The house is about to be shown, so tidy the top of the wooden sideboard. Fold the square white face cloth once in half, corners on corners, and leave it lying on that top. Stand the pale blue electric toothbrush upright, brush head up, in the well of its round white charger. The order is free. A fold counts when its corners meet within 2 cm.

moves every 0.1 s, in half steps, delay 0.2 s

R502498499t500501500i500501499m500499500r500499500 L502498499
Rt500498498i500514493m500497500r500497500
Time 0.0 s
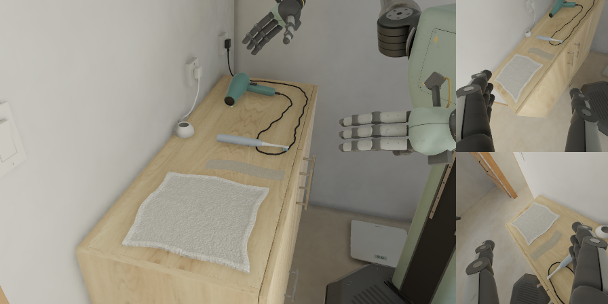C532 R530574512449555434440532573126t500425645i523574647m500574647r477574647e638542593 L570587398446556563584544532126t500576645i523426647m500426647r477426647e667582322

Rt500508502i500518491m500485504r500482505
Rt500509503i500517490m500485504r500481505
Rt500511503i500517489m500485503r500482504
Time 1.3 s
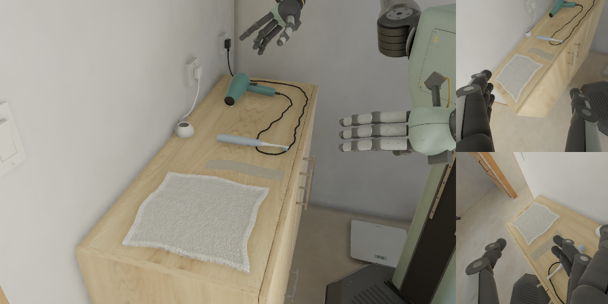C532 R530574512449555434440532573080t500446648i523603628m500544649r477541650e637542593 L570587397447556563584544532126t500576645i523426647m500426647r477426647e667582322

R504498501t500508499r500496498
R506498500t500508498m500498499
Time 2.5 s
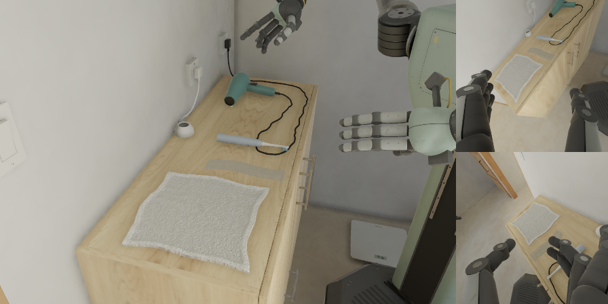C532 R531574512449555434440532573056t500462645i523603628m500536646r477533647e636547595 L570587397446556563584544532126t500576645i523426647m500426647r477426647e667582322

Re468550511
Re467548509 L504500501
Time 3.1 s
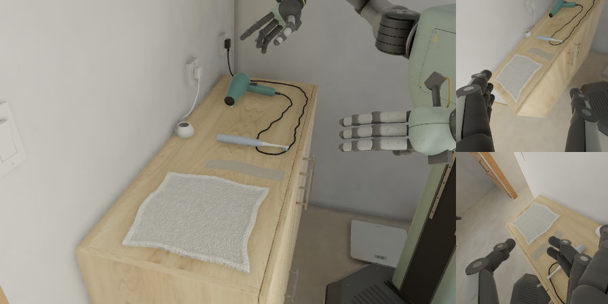C532 R531574512449555434439532573056t500462645i523603628m500536646r477533647e626564598 L570587398446556563584544532126t500576645i523426647m500426647r477426647e667582322

R462538506479540477500
R451548509471554471500
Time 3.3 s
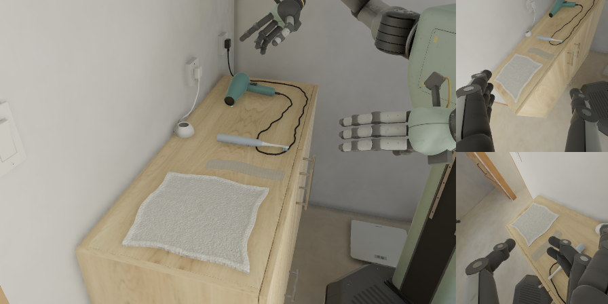C532 R528577512447555436448538576056t500462645i523603628m500536646r477533647e624567598 L570587398446556563584544532126t500576645i523426647m500426647r477426647e667582322

R449554510464560468500
R449556510460564467500
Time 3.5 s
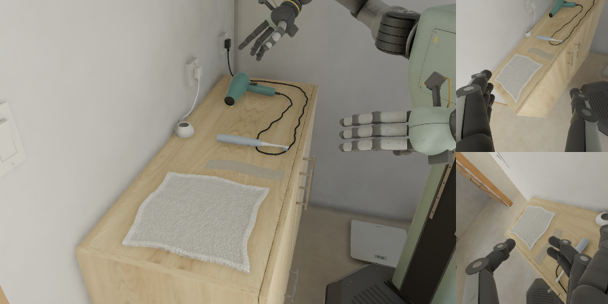C532 R522582513441555441468550580056t500462645i523603628m500536646r477533647e622567598 L570587398446556563584544532126t500576645i523426647m500426647r477426647e667582322

R453554511459564470500
R457554510455564471500e466504499
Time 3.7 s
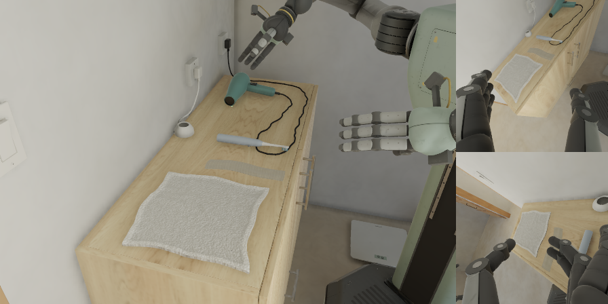C532 R518587514436555446487561578056t500462645i523603628m500536646r477533647e621566598 L570587398446556563584544532126t500576645i523426647m500426647r477426647e667582322

R465552508453564471500e463504500
R471550508453562471500e462498498
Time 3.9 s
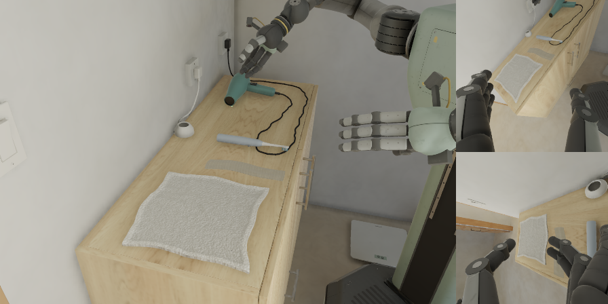C532 R511594516429555455519576562056t500462645i523603628m500536646r477533647e616567598 L570587398446556563584544532126t500576645i523426647m500426647r477426647e667582322

R475550509451560474500e464498497
R479550508449562474500e461498492
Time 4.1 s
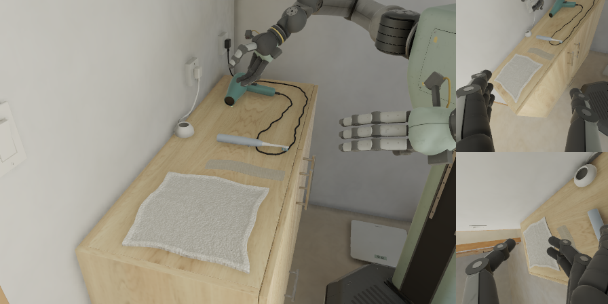C532 R508598516426555461535581547056t500462645i523603628m500536646r477533647e615567598 L570587398447556563584544532126t500576645i523426647m500426647r477426647e667582322

R487548506451562474500e450498493
R491546505451560474500e448496493
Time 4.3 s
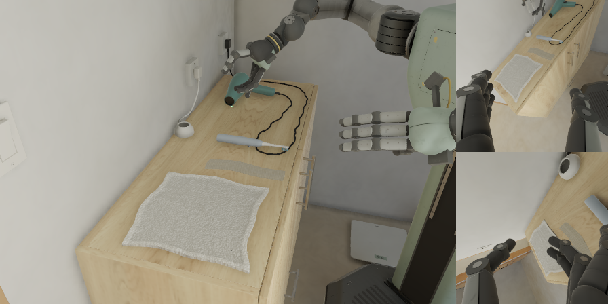C532 R505604517424556468551583521056t500462645i523603628m500536646r477533647e611566598 L570587398447556563584544532126t500576645i523426647m500426647r477426647e667582322

R495548505449562474500e449498487
R502546506451562474500
